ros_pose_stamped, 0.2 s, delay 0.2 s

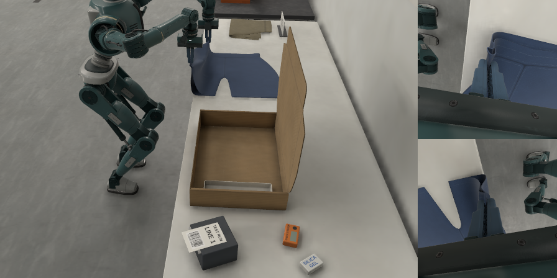R 424 -237 982, 0 0 -100, -100 0 0, 3. L 479 186 896, 1 0 -100, 100 0 1, 4. Base. Camera 606 -1893 1811, -4 79 -61, 100 6 1
right_pose: {position: {x: 0.4241, y: -0.2372, z: 0.9819}, orientation: {x: 0.707, y: -0.708, z: 0.002, w: 0.001}}
right_gripper: {position: 0.0025}
left_pose: {position: {x: 0.4787, y: 0.1861, z: 0.8960}, orientation: {x: 0.708, y: 0.706, z: 0.002, w: 0.004}}
left_gripper: {position: 0.0045}
base: {forward: 0.0000, left: 0.0000, turn_left: 0.000}

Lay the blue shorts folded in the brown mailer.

right_pose: {position: {x: 0.4825, y: -0.2363, z: 1.0045}, orientation: {x: 0.706, y: -0.708, z: 0.003, w: 0.001}}
right_gripper: {position: 0.0000}
left_pose: {position: {x: 0.5087, y: 0.1857, z: 0.9100}, orientation: {x: 0.709, y: 0.706, z: 0.003, w: 0.004}}
left_gripper: {position: 0.0000}
